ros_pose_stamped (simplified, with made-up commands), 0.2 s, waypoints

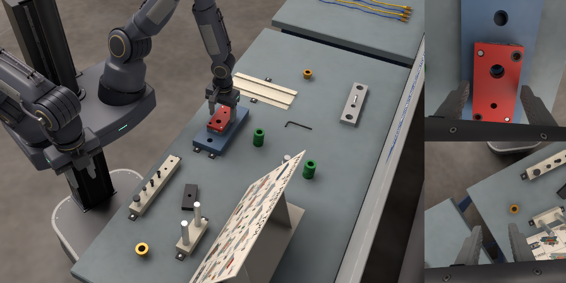R 459 -196 349, 0 0 -100, 2 100 0, 35. L 311 385 75, 0 0 -100, -94 -35 0, 70. Base. Camera 1139 -385 1165, -51 44 -74, 66 75 0
right_pose: {position: {x: 0.4589, y: -0.1965, z: 0.3491}, orientation: {x: -0.011, y: -1.000, z: 0.000, w: 0.001}}
right_gripper: {position: 0.0355}
left_pose: {position: {x: 0.3109, y: 0.3853, z: 0.0747}, orientation: {x: 0.822, y: -0.569, z: 0.000, w: 0.002}}
left_gripper: {position: 0.0697}
base: {forward: 0.0000, left: 0.0000, turn_left: 0.000}

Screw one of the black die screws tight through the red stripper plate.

right_pose: {position: {x: 0.4584, y: -0.1967, z: 0.3493}, orientation: {x: -0.011, y: -1.000, z: -0.001, w: 0.001}}
left_pose: {position: {x: 0.3122, y: 0.3766, z: 0.0984}, orientation: {x: 0.817, y: -0.576, z: -0.001, w: 0.002}}
base: {forward: 0.0001, left: -0.0001, turn_left: 0.000}
